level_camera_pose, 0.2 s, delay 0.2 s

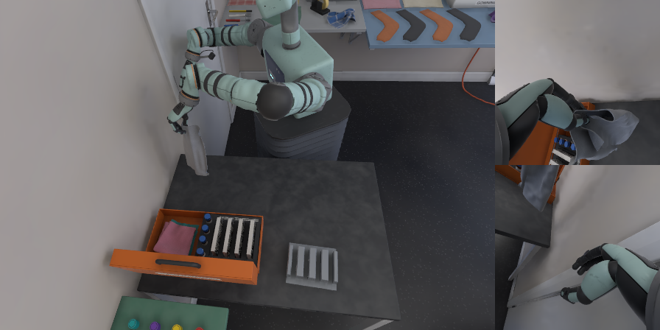R -310 788 1021, 0 100 0, -67 0 -74, 36, tips 13 15 104, 18 64 105, 3 64 105. L -282 698 675, 0 100 0, 82 0 58, 0, tips 12 -30 105, 17 -40 105, 3 -37 105. Base. Camera 1010, -6 80 59, 100 8 0
R422697505500600500433500426036t500500500i500500500m500500500 L430674419500600500582500558000t500500500i500500500m500500500 B500500500

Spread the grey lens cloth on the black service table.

Rm500499500 Lt503478490i499514493m502506496
